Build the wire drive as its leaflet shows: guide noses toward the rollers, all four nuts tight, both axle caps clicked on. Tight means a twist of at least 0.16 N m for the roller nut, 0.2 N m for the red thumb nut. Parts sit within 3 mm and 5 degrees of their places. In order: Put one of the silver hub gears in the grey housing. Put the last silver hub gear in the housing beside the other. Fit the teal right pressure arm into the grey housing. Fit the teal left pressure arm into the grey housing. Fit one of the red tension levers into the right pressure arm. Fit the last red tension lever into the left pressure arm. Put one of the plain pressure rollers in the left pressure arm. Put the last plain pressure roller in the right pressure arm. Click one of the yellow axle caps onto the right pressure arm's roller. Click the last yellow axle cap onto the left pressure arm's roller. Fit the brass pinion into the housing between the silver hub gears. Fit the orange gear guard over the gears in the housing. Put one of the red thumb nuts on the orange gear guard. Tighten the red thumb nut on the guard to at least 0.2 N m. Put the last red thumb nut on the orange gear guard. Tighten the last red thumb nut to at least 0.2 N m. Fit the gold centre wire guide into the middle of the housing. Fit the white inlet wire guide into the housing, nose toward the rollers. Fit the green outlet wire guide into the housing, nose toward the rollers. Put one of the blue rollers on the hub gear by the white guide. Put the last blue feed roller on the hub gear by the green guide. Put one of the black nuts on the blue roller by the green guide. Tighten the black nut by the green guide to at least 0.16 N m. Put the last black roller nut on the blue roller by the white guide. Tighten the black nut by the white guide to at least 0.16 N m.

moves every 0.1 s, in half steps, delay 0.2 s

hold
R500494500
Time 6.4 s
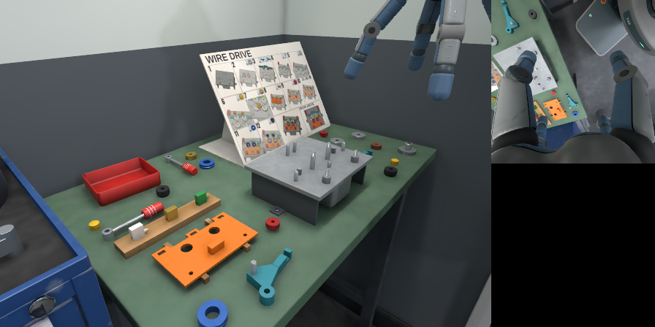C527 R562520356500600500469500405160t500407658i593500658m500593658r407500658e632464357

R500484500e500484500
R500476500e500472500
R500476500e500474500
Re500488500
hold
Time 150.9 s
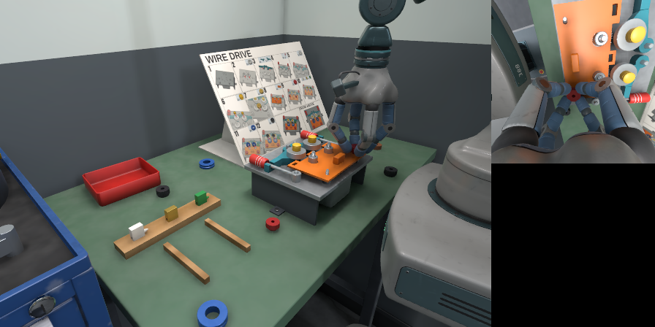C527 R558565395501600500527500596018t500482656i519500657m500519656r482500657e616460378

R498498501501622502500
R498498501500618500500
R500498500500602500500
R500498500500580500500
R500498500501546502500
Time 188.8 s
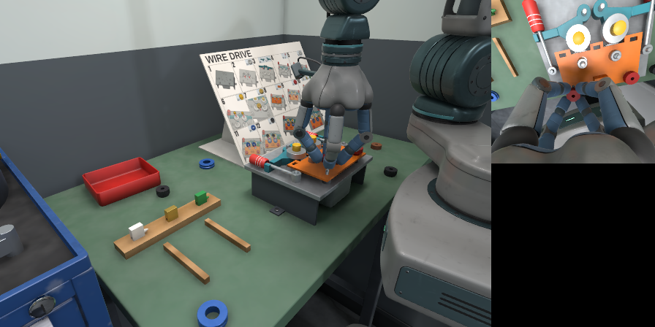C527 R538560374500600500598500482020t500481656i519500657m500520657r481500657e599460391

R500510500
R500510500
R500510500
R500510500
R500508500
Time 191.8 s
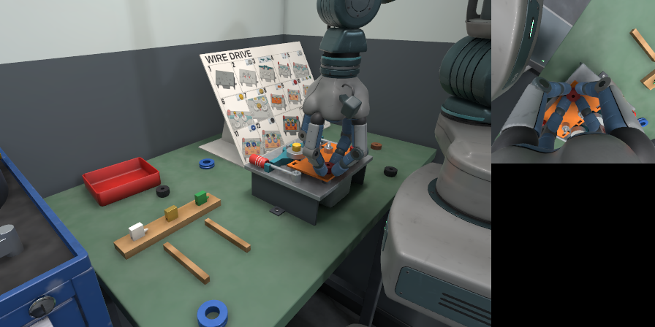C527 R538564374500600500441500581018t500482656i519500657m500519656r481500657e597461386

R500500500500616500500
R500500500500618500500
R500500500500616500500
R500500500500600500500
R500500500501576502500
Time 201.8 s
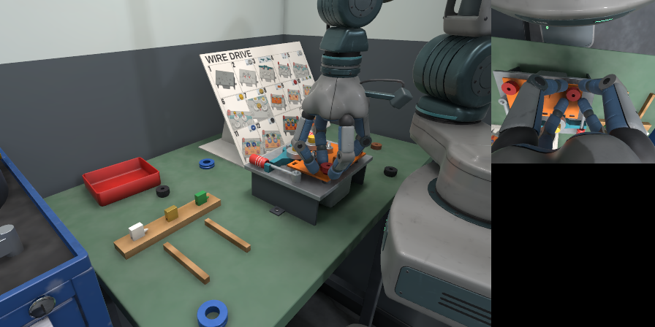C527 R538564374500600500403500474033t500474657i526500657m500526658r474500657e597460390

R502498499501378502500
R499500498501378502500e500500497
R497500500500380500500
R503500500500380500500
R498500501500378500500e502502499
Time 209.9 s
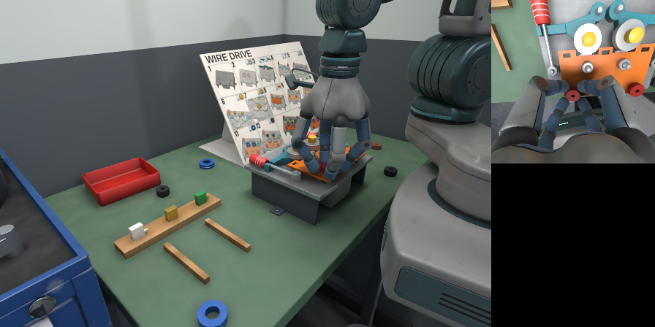C527 R538564374500600500600500498028t500477658i523500657m500524657r477500658e596460391

R500500500500526500500t500500499i499500500m500495500
R500500500500550500500t500507496i491500495m500491496r512500494
R502500499500582500500t500517490i475500485m500476486r529500484
R500500500500608500500t500527484i462500473m500463474r541500473
R500498500500620500500t500528482i460500470m500461471r542500469e504500489
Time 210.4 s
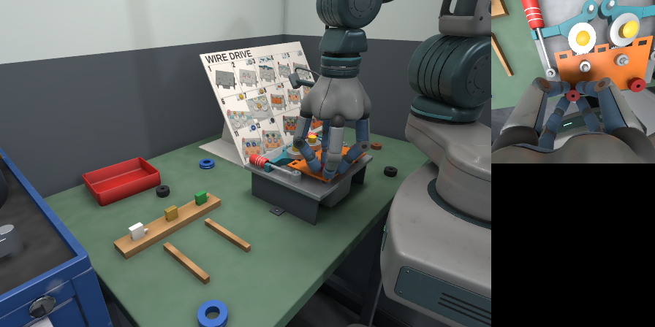C527 R538564374500600500598500482022t500480658i520500658m500521658r479500658e596460390

R500498500500622500500
R500498500500622500500r541500470
R500498500500620500500t500527483
R500498500500620500500
R500498500500622500500
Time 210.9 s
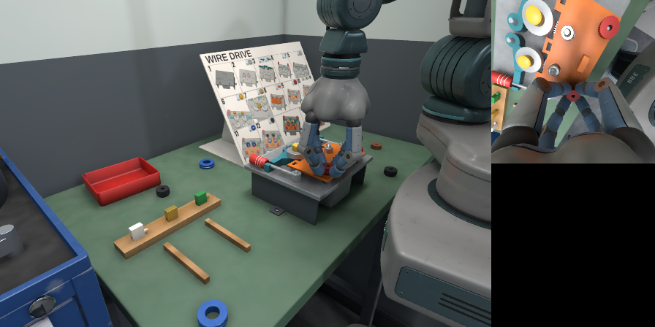C527 R538565374500600500525500403018t500482656i518500657m500519657r481500657e597460388

R500498500500622500500e505502488
R500498500500622500500
R500498500500622500500
R498498501500620500500
R498498501500620500500
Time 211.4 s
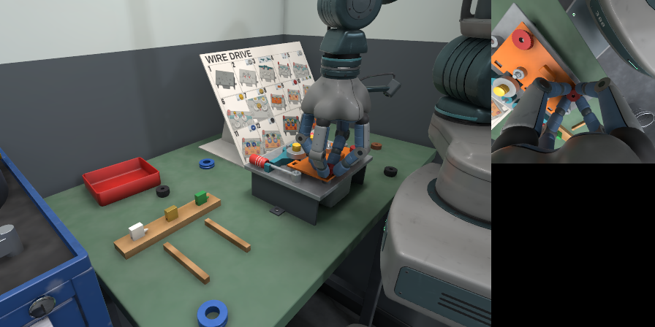C527 R538565374500600500433500425018t500482656i518500657m500519657r481500657e597460386

R498498501500622500500e500498503
R498498501500622500500
R498498501500622500500
R498498501501622502500e501500502
R498498501500622500500
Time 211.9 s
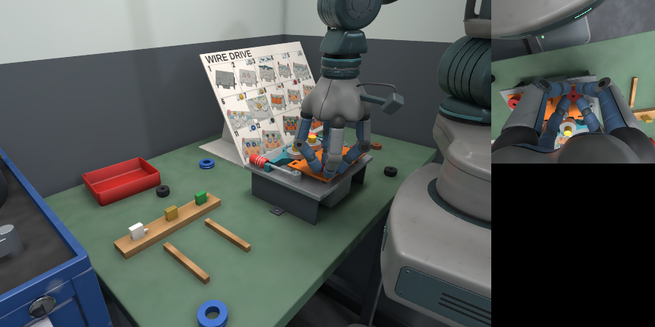C527 R538565374500600500403500524018t500482656i518500657m500519657r481500657e597460386

R498498501500622500500
R500498503500622500500e501498502
R500498503500622500500m500461470
R500498503500622500500
R501498502501622502500e504500505
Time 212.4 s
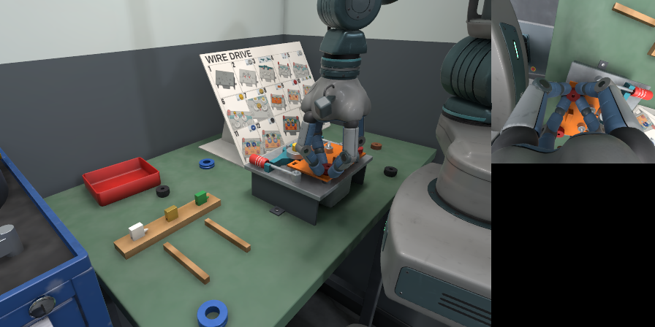C527 R538565374500600500476500597018t500482656i518500657m500519657r481500657e597461385

R501498502501618502500
R500498503500602500500
R501498502500580500500
R501498502500546500500
hold
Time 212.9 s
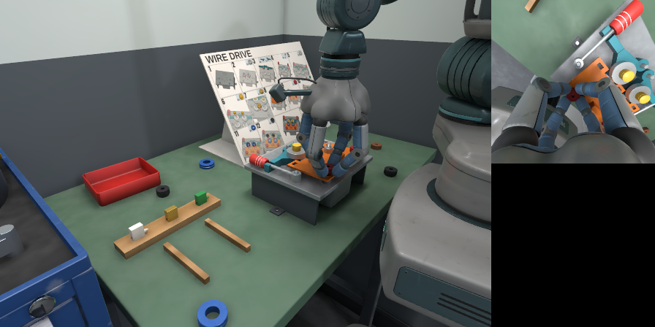C527 R538565374500600500576500565018t500482656i518500657m500519657r481500657e597461385

hold
hold
Rt500514493i478500487m500478487r523500488
R501498502500496500500t500501500i501500500m500501500r501500500
R501498502500476500500t500498500i502500500m500502500r498500500
R501498502500450500500t500496500i504500500m500504500r496500500
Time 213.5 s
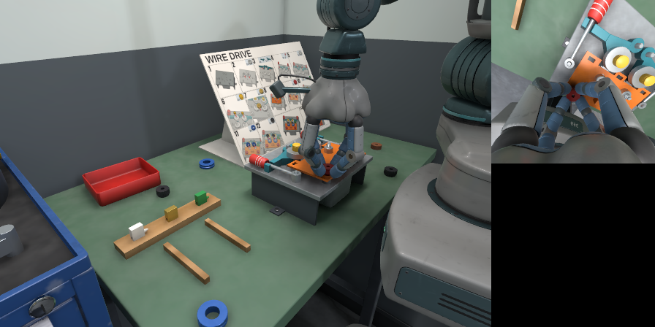C527 R538565374500600500584500554019t500482656i518500657m500519657r481500657e598461385

R501500502500418500500t500495499i505500500m500505500r494500499
R500500500500392500500t500494500i505500500
R499500498500380500500
R500500500500378500500t500498501r499500500
R500500500500380500500
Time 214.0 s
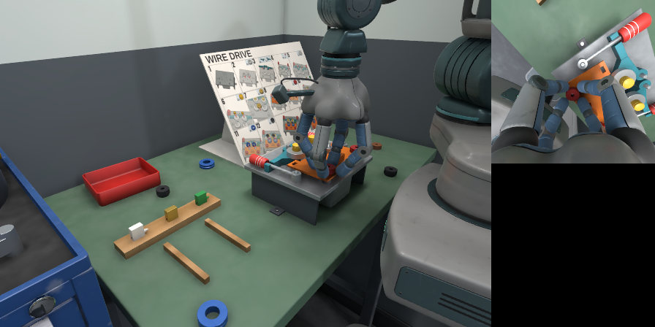C527 R538565374500600500534500594032t500474657i525500657m500526657r474500657e597460387

R500500500500380500500
R500500500500378500500
R500500500500378500500
R500500500502380499500
R500500500502380499500e496498495
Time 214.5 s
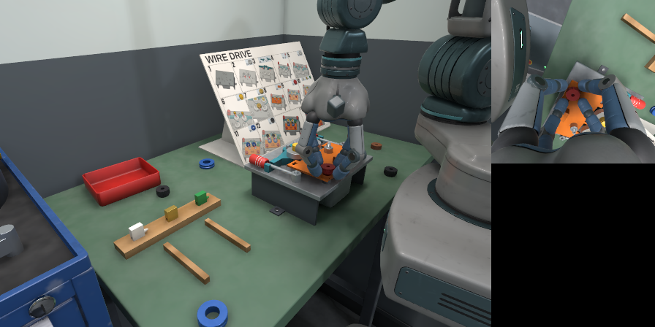C527 R538565374500600500441500581034t500473658i526500657m500526657r473500657e597460389

R499500498500378500500
R502500499500378500500
R498500501500378500500e502500499
R498500501500380500500
R502498499500380500500
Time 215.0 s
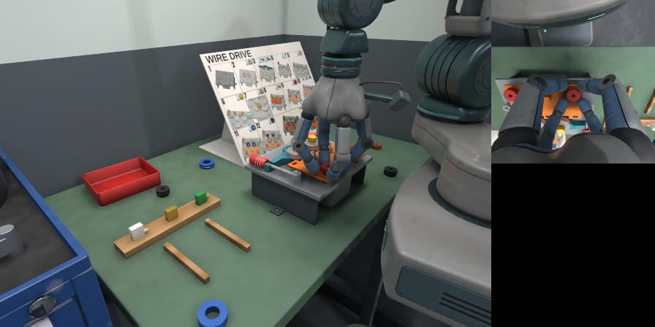C527 R538565374500600500403500474034t500473658i526500657m500526657r473500657e596460390

R499500498500378500500e502500499
R500502500500378500500
R503500500501380502500
R498498501501380502500e502500499
R498500501500378500500
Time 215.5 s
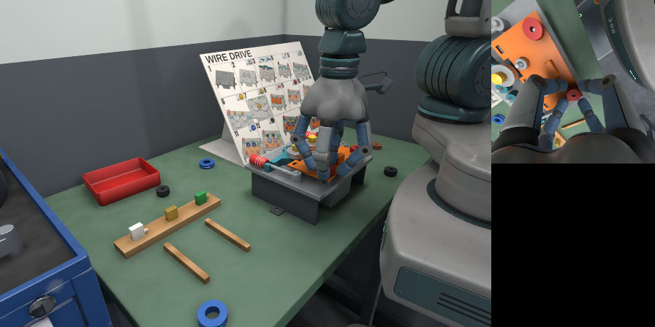C527 R538565374500600500467500405034t500473658i526500657m500526657r473500657e596460389

R502500499500378500500
R500500500500378500500e500500497
R500500500500380500500
R503498500501384502500
R498500501501398502500
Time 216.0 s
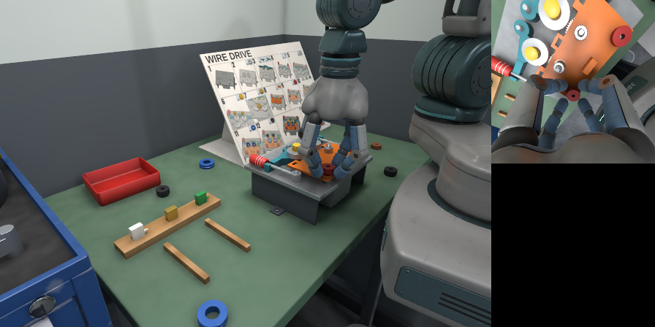C527 R538565374500600500576499435034t500473658i526500657m500526657r473500657e596460389

R498502501500420500500t500505500i496500500m500495500r505500500
R502500499500454500500
Rt500506500i495500500r505500500
R500500500t500506500i495500500m500495500r505500500
R500500500500504500500t500503500i495500500m500495500r505500500
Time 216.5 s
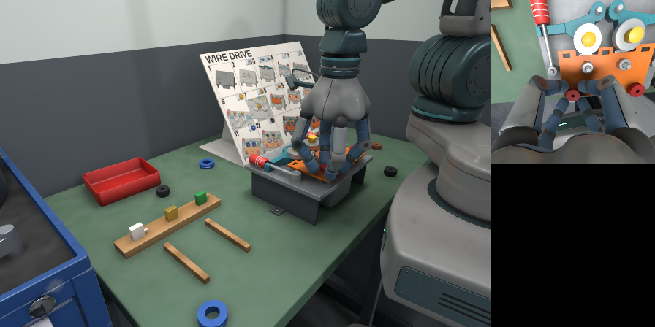C527 R538565374500600500600500499026t500477658i523500657m500522657r477500657e596460391

R500500500500524500500t500502499i499500499m500499499r501500499
R500500500500550500500t500512493i484500491m500484491r517500491
R500500500500582500500t500523487i469500480m500469480r532500480
R500500500500606500500t500529481i460500471m500460470r541500470
R500498500500618500500e504500489
